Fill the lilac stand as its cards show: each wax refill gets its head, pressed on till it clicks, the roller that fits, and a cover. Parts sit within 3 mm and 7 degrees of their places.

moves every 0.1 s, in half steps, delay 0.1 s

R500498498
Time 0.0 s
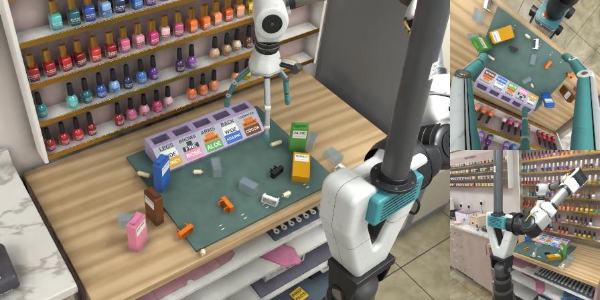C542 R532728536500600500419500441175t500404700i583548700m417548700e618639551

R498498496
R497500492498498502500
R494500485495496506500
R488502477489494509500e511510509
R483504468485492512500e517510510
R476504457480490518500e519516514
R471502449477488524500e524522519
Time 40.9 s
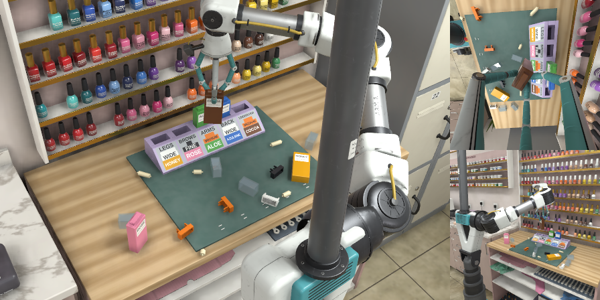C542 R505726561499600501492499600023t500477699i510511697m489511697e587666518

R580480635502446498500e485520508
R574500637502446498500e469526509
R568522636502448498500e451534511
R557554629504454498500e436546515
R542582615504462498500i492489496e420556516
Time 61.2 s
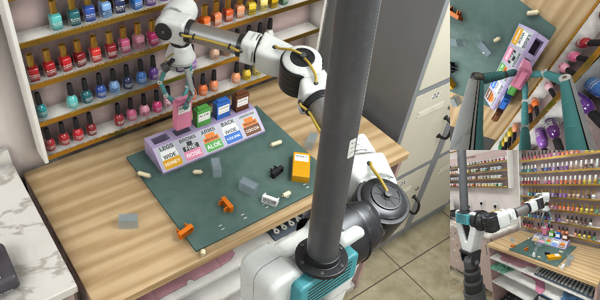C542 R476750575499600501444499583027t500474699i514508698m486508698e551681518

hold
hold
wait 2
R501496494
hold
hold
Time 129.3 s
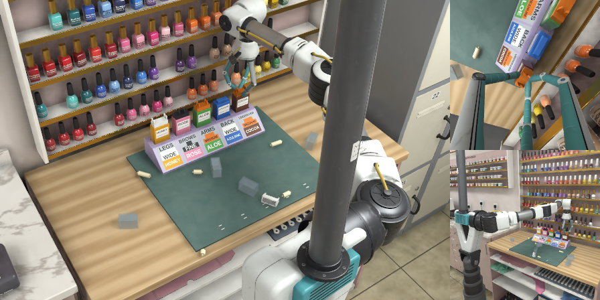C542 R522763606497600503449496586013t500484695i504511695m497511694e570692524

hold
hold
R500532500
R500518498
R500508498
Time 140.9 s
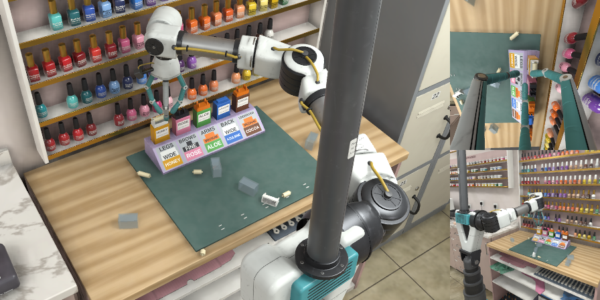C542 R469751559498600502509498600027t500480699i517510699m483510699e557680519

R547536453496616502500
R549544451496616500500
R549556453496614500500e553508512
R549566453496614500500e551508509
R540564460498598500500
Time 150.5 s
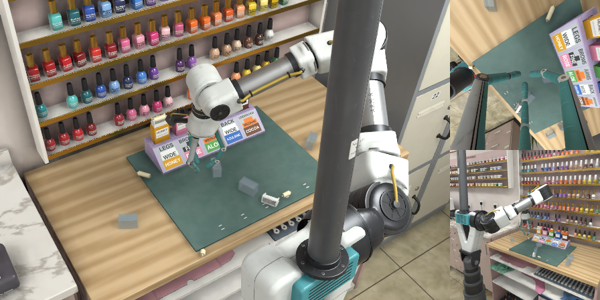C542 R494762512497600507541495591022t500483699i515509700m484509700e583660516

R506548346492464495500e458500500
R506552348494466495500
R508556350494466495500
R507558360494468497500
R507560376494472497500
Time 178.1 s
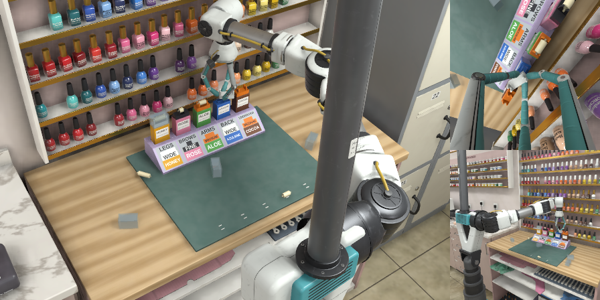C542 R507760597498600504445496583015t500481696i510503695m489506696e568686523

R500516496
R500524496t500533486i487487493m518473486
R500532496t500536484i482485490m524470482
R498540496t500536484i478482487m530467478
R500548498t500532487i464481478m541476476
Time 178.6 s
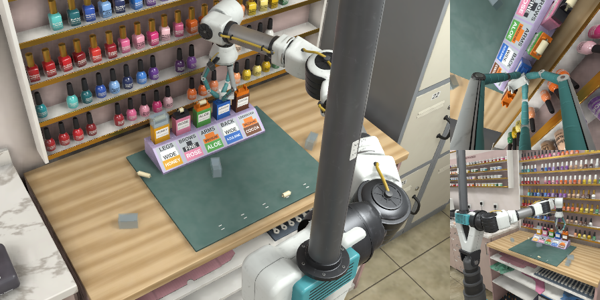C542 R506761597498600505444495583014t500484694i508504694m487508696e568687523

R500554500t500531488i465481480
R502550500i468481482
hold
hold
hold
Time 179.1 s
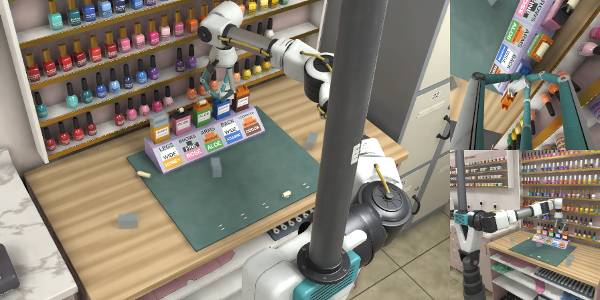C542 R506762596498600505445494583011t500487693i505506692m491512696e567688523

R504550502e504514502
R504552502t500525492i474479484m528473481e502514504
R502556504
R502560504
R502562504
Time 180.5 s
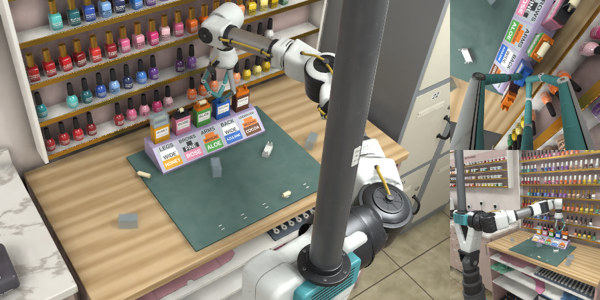C542 R506763596497600506445494583009t500488692i502507693m496513694e567688523

R502568504m490495503
hold
Ri509500503
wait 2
R499550506
R499530506
R499514506
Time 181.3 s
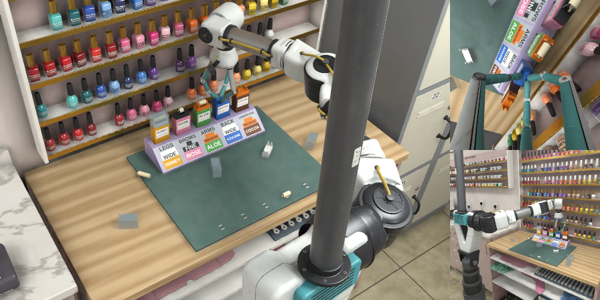C542 R506763596498600505445494583011t500488693i507509694m493509694e566688523

R502502504
R502496502
R502494500i501500501
R502492496t500501501i497498500m502498500
R500490496m503498500
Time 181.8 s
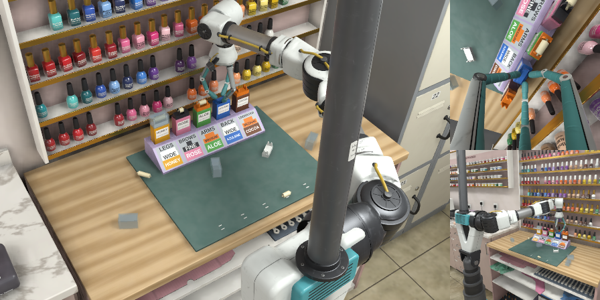C542 R506762597499600504445496583020t500482697i514508697m487508697e567687523

R501488494t500504500i497498500m503498500
Rt500504500i498499500m503499500
Rt500504500i498499500m503499500
Rt500504500i497498500m503498500
R500496496t500504500i497498500m503498500
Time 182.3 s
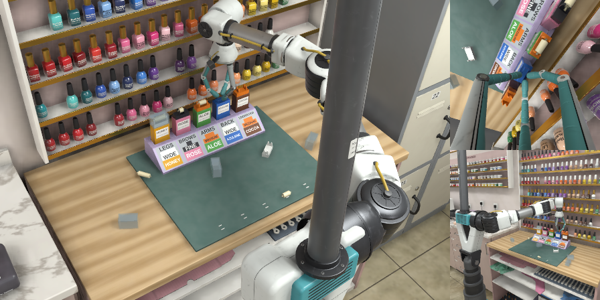C542 R507760597498600504445496583010t500486698i509505697m492505697e568686523

Rt500504499i496498499m503498499
Rt500506499i495497499m505497499
Rt500506498i494496498m506496498
Rt500502500i498499500m502499500
Rt500501500
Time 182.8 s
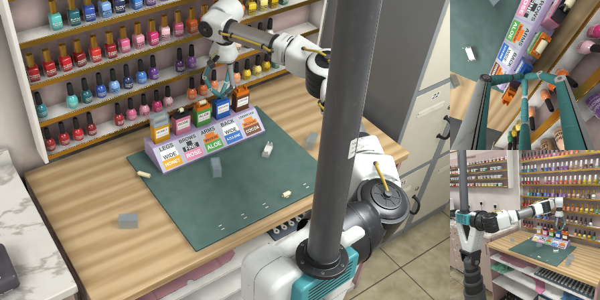C542 R507760597498600504445496583000t500492697i506502697m495502697e568686523

R501488494t500497501i503503501m497503501
R503474492500498500500t500488502i511507502m489507502
R516456482500492500500t500482502i517510502m483511502
R533446469500484500500t500485501i515509502m485509502
R564462448500470500500t500493500i508505501
R590490429500458500500e645492499
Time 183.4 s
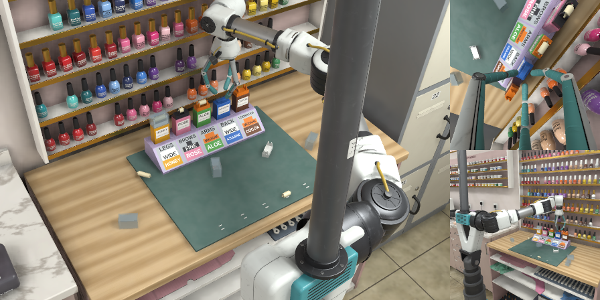C542 R510753594498600504440496580040t500473699i523513699m478513699e578682523

R605528417500450502500e664510491
R608556411498448502500e659524483
R604578411498448502500
R597592416498450500500
R584596427498458502500
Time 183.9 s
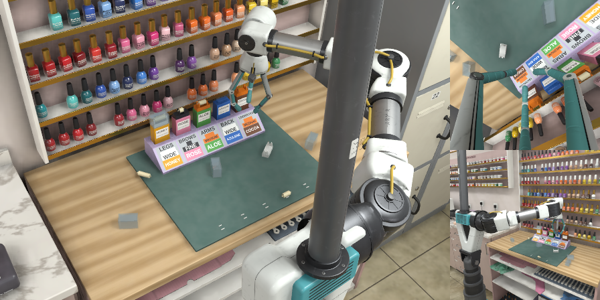C542 R532762578496600504415495553042t500472699i524514700m476514700e612687519

R569592441498466502500
R544576460498478500500
R525556476500486500500
R509532489
hold
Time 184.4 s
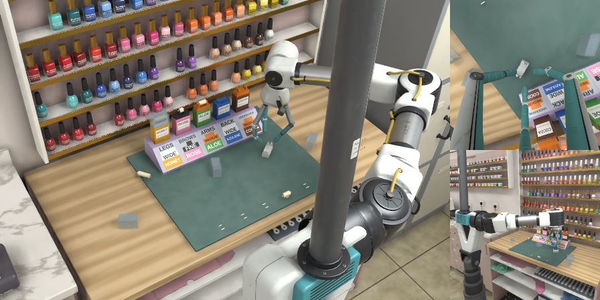C542 R543779568495600502406494535042t500472699i524514700m476514700e624694516

hold
hold
R498512498e494500503
R496530498498502498500e489504505
R496544500e489508505
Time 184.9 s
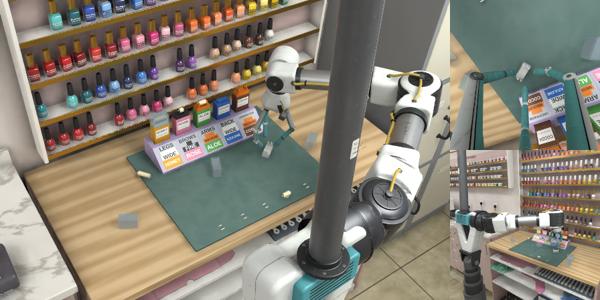C542 R544782568495600502406494535042t500472699i524514700m476514700e623694516

R498548500
R500538498500500500500
R500526496t500502500i498498500m503498500
Rt500508500i493496500m507496500
R498504498t500511500i490494500m511494500
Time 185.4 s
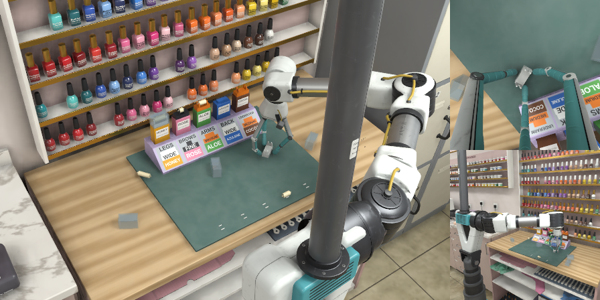C542 R543790568495600501406495535035t500476699i521512700m479512700e621696517

Rt500511500i489494500m511494500
Rt500501499i499499499m501498499
Rt500516494i482488492m517488492
Rt500531486i465478480m535477480
R500498496t500542480i456471472m545471471
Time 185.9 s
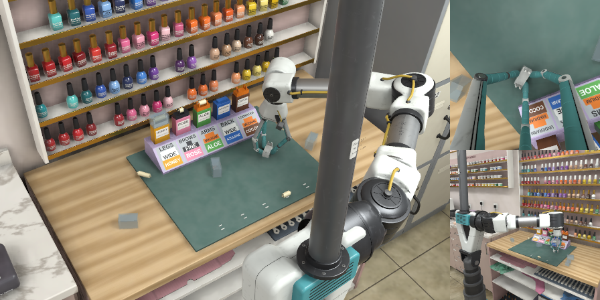C542 R543790569495600501406495535013t500481699i505509696m495509696e621696517

R500494496t500540481i464473475m536473475
R500484496t500539482i465472476m535472475
R498470498t500538483i465472476
R490442503500506500500m536472475
R475416509500516500500
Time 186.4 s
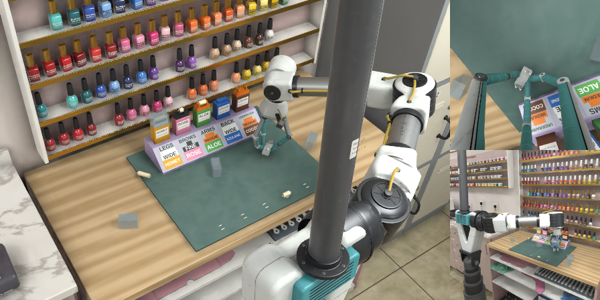C542 R543786569495600501407495536013t500482698i504510695m496510696e622695517

R451394523500530498500e454462515
R432386535498542498500m535472475e423450524
R412386549498550498500
R401394558498556498500
R396410567498556498500
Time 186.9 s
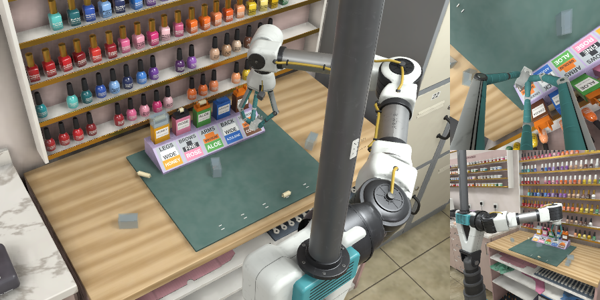C542 R529764577497600502421496562013t500482697i504510695m497510696e605686521

R394424573500554498500
R401446576500544498500
R416466573502532498500e337498501
R439486560502520498500
R463496542502510500500
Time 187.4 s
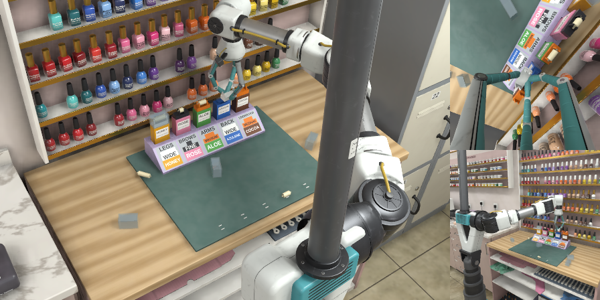C542 R509754593499600501443499582013t500482697i504510695m497510696e572682523

R484500522
R495498508
hold
hold
hold
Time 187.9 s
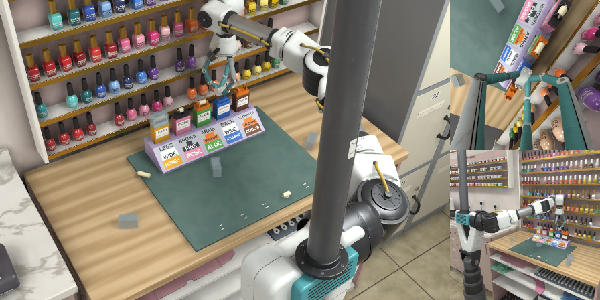C542 R507754596499600502445498583013t500482697i504510695m497510696e566684522

R500506496502502500500
R501514494500504500500
R503524494
R500524496
R500520496
R500514496
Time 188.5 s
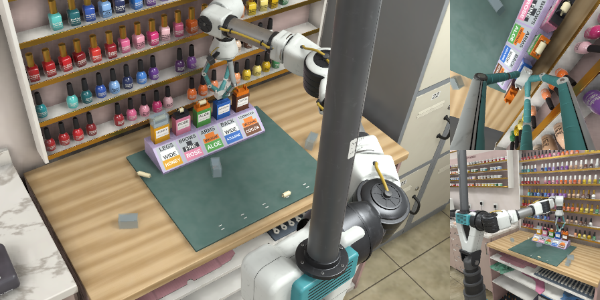C542 R507758596499600502446498584013t500482697i503510695m497510696e567686523

R501512494
R501514494
R500518496
R500526496
R500532496
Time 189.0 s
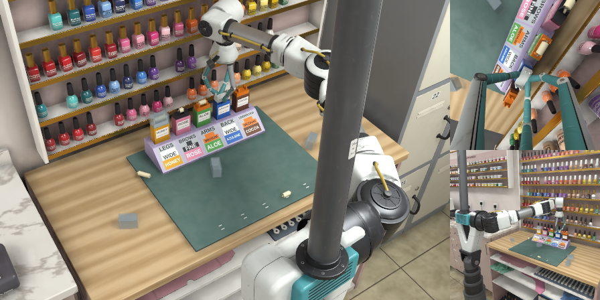C542 R507761596498600502446498584013t500483697i504510695m497510695e567687523

R500540498
R500546498
R500546500
R500546500
R500546500
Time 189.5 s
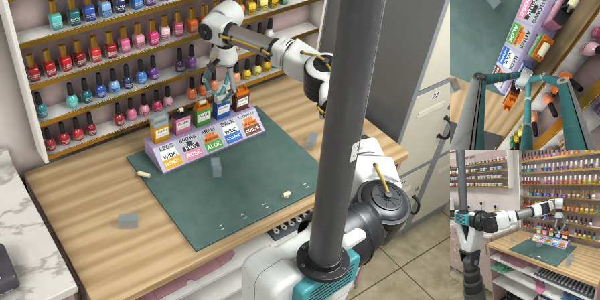C542 R507763596498600502446497584013t500484696i504511695m497511695e566689523

hold
R500546500
hold
hold
R500534500e504504500
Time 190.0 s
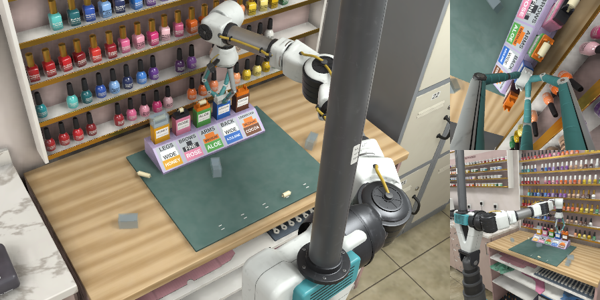C542 R507763596498600502446497584013t500484696i504511695m497511695e566689523

R500520500
R500510500
R500500498
R500496498
R500494498t500528489i473478483m527478483
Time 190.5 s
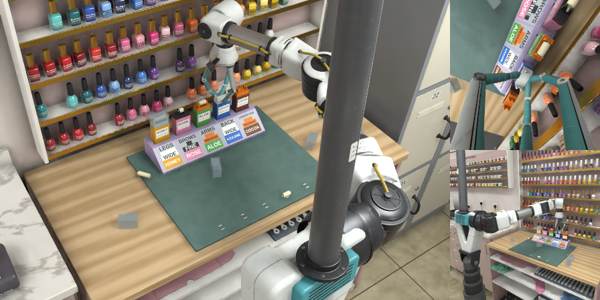C542 R507762596499600501446498584013t500483696i504510695m497510695e566688523

R500494496t500510497i490492496m510492496
Rt500500499i500501500m500501500
Rt500499500i501501500m499501500
Rt500499500i501501500
Rt500499500i501500500m499500500
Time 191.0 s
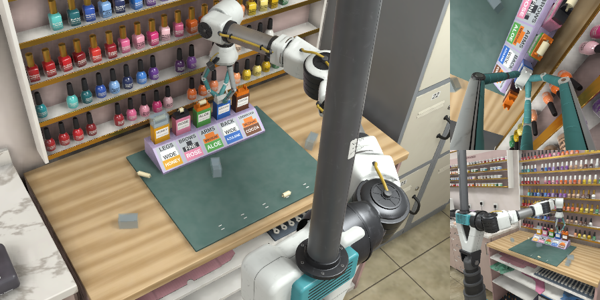C542 R507762596499600501446498584018t500480697i506512696m495512696e567687523

Rt500498500i502501500m498501500
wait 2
Rt500499501i505501501m494501501
R500496496t500498502i510501502m490500502
R500486496t500498502i511500503m489500503
R500470496i508499502m492500502
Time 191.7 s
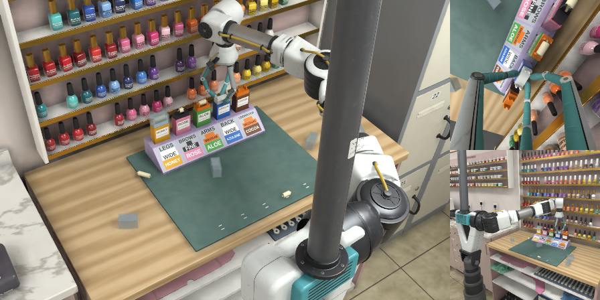C542 R507762596499600502446498584030t500476698i515514698m485513698e567687523

R497448492500502500500t500499501m495500501
R490432483500506500500t500501501i500498501m499498501
R466422460500516500500t500503499i496497499m504496499
R443422436500526500500t500513496i483490494m517489494
R417430413500536500500t500501500i501500500m500501500
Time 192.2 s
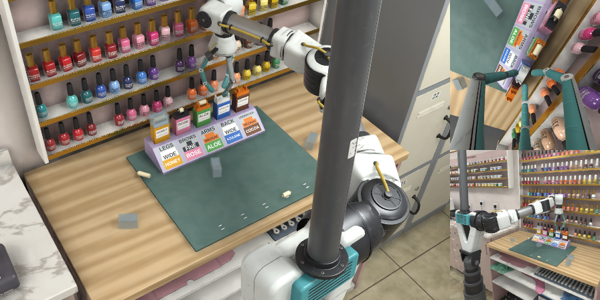C542 R504750593498600502451498587028t500478699i517510699m483510699e567681522

R402442399498544500500i506503502m494504502
R393458390498548500500i509505503e456462479
R392472386498550500500e450464479
R390488384498552500500e442472478
R392506386498552500500e440486478
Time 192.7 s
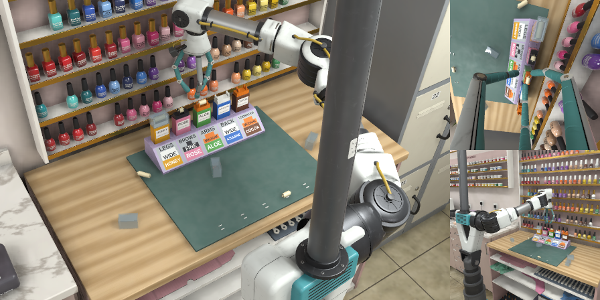C542 R483740572499600502482498598031t500478699i519511699m481511699e559672518

R393528390498550500500e434498479
R397548392498548500500
R406572401498544500500
R415596412500540502500
R431616430500532502500e450550493
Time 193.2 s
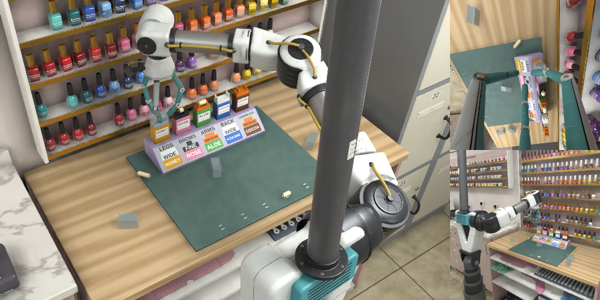C542 R461749549500600501517499599031t500478699i519511699m481511699e545674514

R448630444500524502500e454556495
R466628462500516502500
R480618476500510500500
R489590487
R497560494
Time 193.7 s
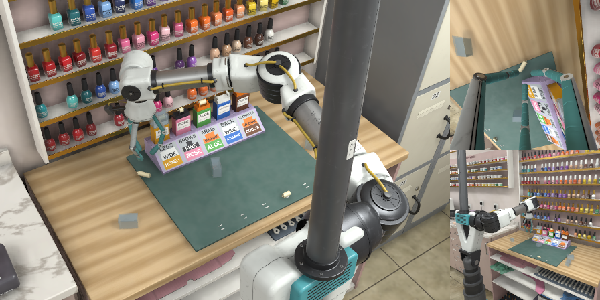C542 R451776540500600501532499595031t500478699i519511699m481511699e538686513

R498532496
hold
hold
hold
hold
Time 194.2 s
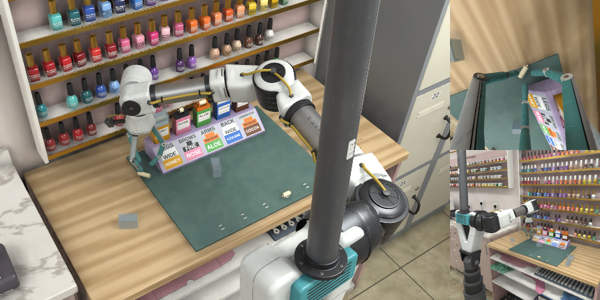C542 R451782540500600501532499595031t500478699i519511699m481511699e538688513

R500512496500502502500
R500526496
R502540496
R500542496e490526499
R500534496e492518497
R500524496t500502500i498499500m502499500
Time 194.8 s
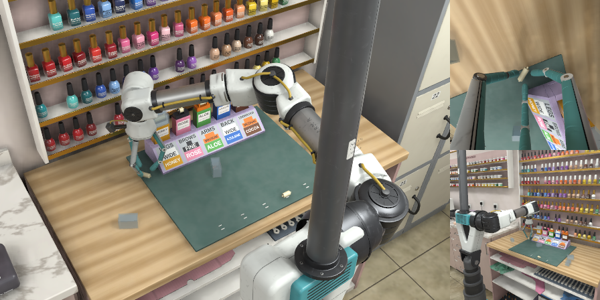C542 R451788539499600500533500594031t500478699i519511699m481511699e537692514

Rt500504500i496498500m504498500
Rt500504500m504498500
R498500498t500504500i496498500m504498500
Rt500504500i496498500m504497500
Rt500504500
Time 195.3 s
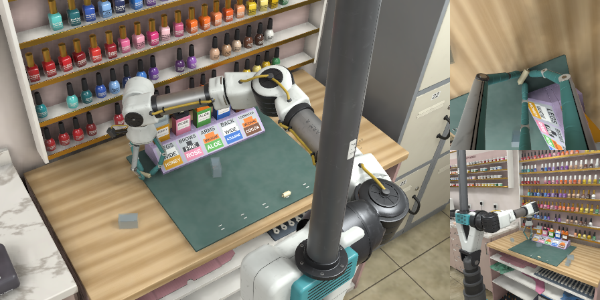C542 R451791539500600501533500594023t500483699i514509699m483510699e537693513

Rt500499500i500499500m505498500
Ri501500500m505497500
hold
Rt500505499i495497498m506497498
Rt500509497i489494496m511494496
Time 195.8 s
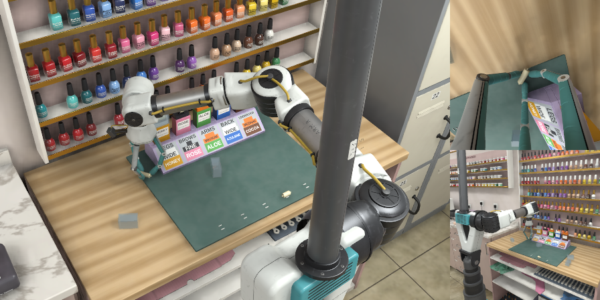C542 R451790540500600501533499594022t500483699i514508700m483509700e537693513

Rt500509497i489493496m510494496
R500496496i494493498m506495498
R500484498
R500466498t500508498m501495499
R502432498
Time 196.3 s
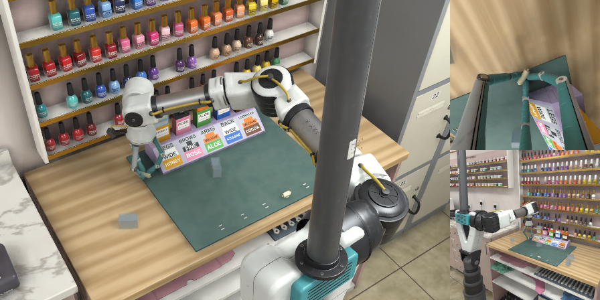C542 R451790539499600500533500594011t500485699i506507698m492507698e537692514

R510402501500498500500
R523374511500492500500e530438503
R540358520500486500500e542432506
R561360535500476500500i499493499m501494499e555434510
R579372549500468500500e569444513
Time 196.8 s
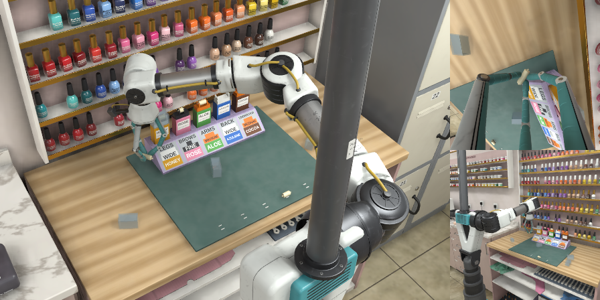C542 R455767542499600501528500596011t500485699i506507698m492507698e545679515

R598392563500460498500
R611412574500456498500i499492498m500495499
R620438583502452498500
R623458592502448500500e586504521
R625476596502446500500e583510517
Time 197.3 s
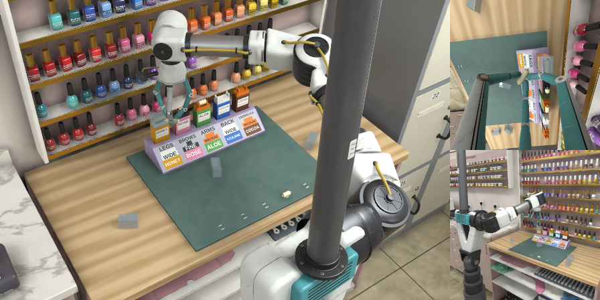C542 R477747558499600501497499600011t500484699i507506698m491506698e565673519

R624490602502446498500e569516513
R620506605502446498500e551526515
R609516610502448498500i500492498m499495499e531534513
R587526610502454498500e497540510
R561528603502462498500e469538505
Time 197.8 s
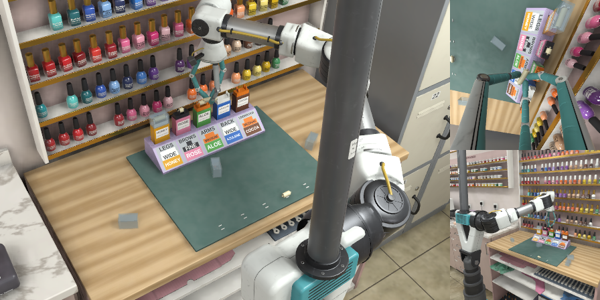C542 R502748581498600501459498591011t500484699i507506698m491506697e576678522

R532526580502474498500
R508518553t500510497i501493499m499495500
R497508528502494498500
hold
hold
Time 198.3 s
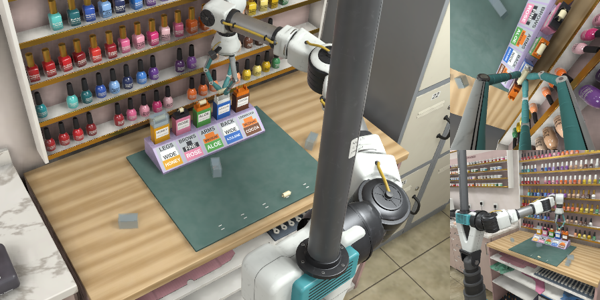C542 R508752595499600501446499584011t500484699i507506697m491506698e567682522

R500496496502500500500
hold
hold
hold
R498502498502496500500
R496508498502494500500
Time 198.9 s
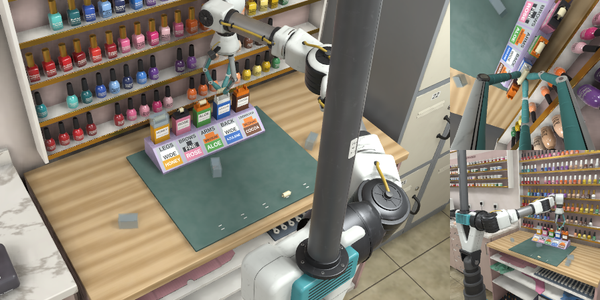C542 R507752596499600502446498584011t500484699i507506697m491506698e567682522

R496512498502494500500
R496514498
R498514496
R498512496
R500510496
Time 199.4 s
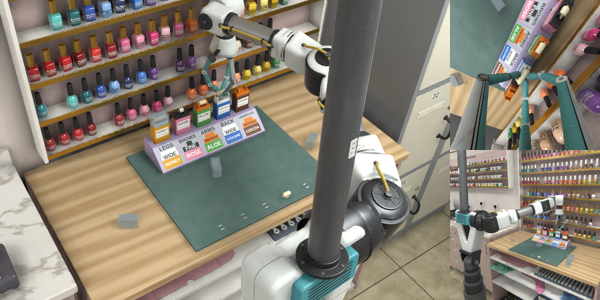C542 R507756596498600502443497582011t500484699i507506697m491506698e567684522

R500508496
R500508496
R500506496500498500500
hold
R501500494
